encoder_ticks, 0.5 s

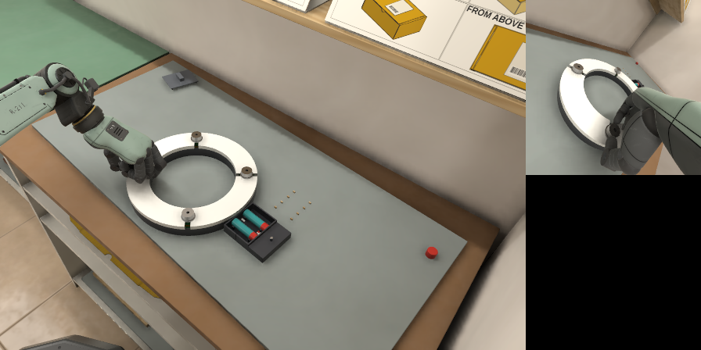R joints -30 1 79 -37 -82 95, 481 88 807, -1 0 -100, 51 -86 0, 16, tips 22 32 129, 23 81 131, 8 52 89, -14 48 79. Torso joints 825. Base. Camera 168 -549 1510, 53 45 -72, 68 -73 5
1709,2056,2950,1622,1118,3128,16,22,32,129,23,81,131,8,52,89,-14,48,79,825,0,0,2048

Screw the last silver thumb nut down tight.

1793,1948,3059,1697,1414,2695,16,22,31,128,23,81,131,8,53,89,-14,48,79,825,0,0,2048
